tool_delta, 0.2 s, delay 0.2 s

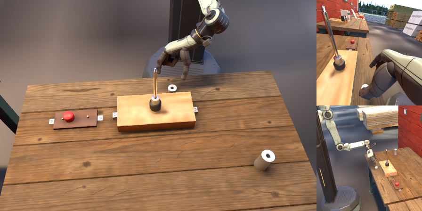R 59 799 689, -14 89 -43, -95 -1 30, 55, tips 20 7 149, 20 110 150, 7 52 90, -14 48 80. Base. Camera 905, 0 83 55, 100 -1 0

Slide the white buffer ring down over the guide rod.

R457497507505499491484t500511500i500486500m500500500r500500499 B500500500
